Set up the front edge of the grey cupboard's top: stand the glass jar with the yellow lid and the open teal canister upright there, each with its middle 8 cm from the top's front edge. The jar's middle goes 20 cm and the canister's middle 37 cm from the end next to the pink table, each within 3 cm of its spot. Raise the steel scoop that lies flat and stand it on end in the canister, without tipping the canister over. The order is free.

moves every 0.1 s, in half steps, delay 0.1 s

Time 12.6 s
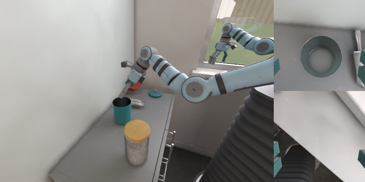C531 R655573475500600500591500541120e679534422 L489585389450586513525500597120e555554338

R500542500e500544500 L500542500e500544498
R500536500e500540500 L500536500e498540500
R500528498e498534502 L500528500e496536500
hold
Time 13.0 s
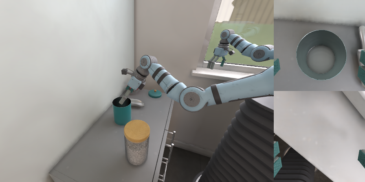C531 R656582475500600500591500541120e679543422 L489594389451586513525500597120e555563338

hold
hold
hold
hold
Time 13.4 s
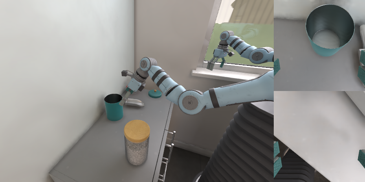C531 R655583474500600500591500541120e679545422 L489595389450586513525500597120e554565338

R497504510509500507500 L491490507503504508500
R492506521517498512500 L481476514506508515500
R491504525524496518500 L474466517509510523500
R491500525528496519500 L472462519509510527500
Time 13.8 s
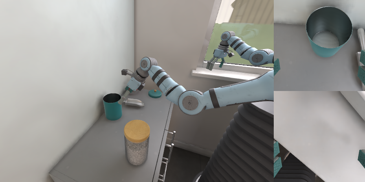C531 R655584476496600506591501542120e680548422 L487593391447583516528499596120e554565338

R492496521532496521500 L470460521509512527500
R494494517532496521500 L470460523509512527500
R495488511532496519500 L472464521509512525500
R494484505532494519500 L480472516508508521500
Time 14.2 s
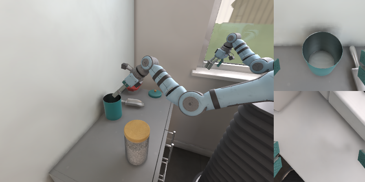C531 R653583481481594527589505545120e684560418 L480585395434571525536500593120e554566337

R496478498532494517500 L489484507505506512500
R499474492532492517500 L496494502
R500470484532492517500 L500500500500500502500
R500466478532490517500
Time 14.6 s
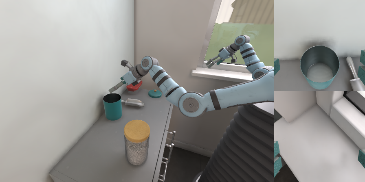C531 R652578481468583547586505550120e688570413 L477581397429563531540500592120e554566335

R501466472530490515500
R501466470528492513500
R501468468525492511500
R501474472519492510500
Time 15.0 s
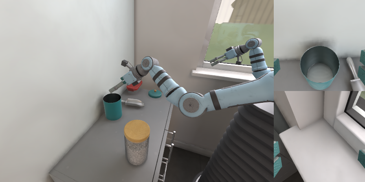C531 R652570475457566561583502556120e694579406 L478581397429563531539500592120e554566336

R500486482511496505500
hold
hold
hold
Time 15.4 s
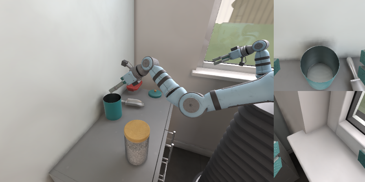C531 R652567471452558566581500559120e696583402 L478581397429563531539500592120e554566336

hold
hold
R500504500e502506502 L500504498e500506498
R500518500e502518502 L500516500e500518498
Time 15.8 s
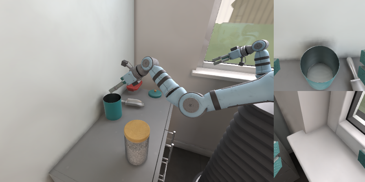C531 R652567471452558566581500559120e696583403 L478581397429563531539500592120e554566336

R500536500e502534500 L500534500e500534500
R500548500e504546498 L500548500e500544498
R500554500e504550496 L500554500e502548498
R500548500e504546498 L500548500e500546500
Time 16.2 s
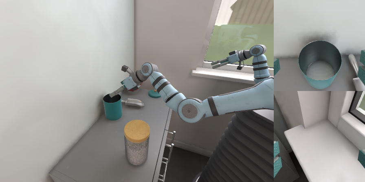C531 R652575471452558566581500559120e696589402 L477589397429563531539500592120e554572335

R500538500e500540504 L502536500e498540500
R502524500e499532510 L502522500e496534500
hold
L500500500
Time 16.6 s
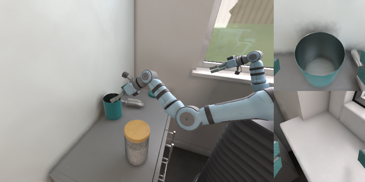C531 R652582471452558566581500559120e696598402 L478596397429563531539500592120e554581335

hold
hold
hold
L487518505
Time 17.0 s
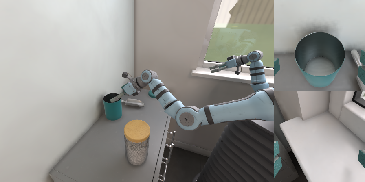C531 R652582471452558566581500559120e696598403 L478596397429563531539500592120e554581336

R500500500 L473536511
L469548513
L471552513
L471550513
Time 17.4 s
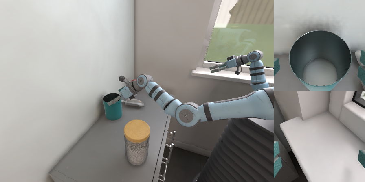C531 R652582471452558566581500559120e696598403 L472604399429563530539500592120e554580339

L475546513
L479540510
L483532508
L490518505
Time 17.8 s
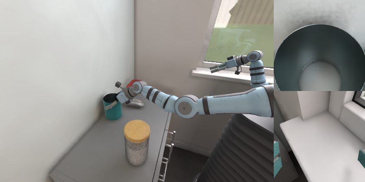C531 R652582471452558566581500559120e696598403 L467613402429563530539500592120e555576345

L498506500
hold
hold
L500500500500500500473
